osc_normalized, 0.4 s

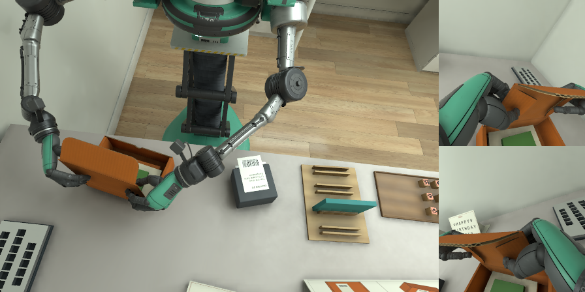R 599 -268 1011, 18 87 -47, 98 -20 1, 7, tips 15 30 123, 21 52 125, 4 52 125, -13 60 121, -28 52 109. L 624 -140 1009, -17 -86 -48, -98 19 1, 5, tips 14 -36 123, 21 -55 125, 4 -57 125, -13 -57 121, -28 -56 110. Base. Camera 815 67 1689, -45 1 -89, -9 99 6

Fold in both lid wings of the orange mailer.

[-0.024, -0.011, -0.002, 0.000, 0.000, 0.000, 0.73, 0.001, -0.048, 0.006, -0.002, 0.042, 0.009, -0.001, 0.028, 0.006, 0.000, 0.031, 0.000, 0.000, 0.026, -0.001, -0.009, 0.022, -0.005, 0.000, 0.000, 0.000, 0.73, 0.000, 0.030, 0.007, 0.001, -0.024, 0.004, 0.000, -0.023, 0.000, 0.000, -0.019, 0.004, -0.004, -0.031, 0.000, 0.000, 0.000, 0.000]
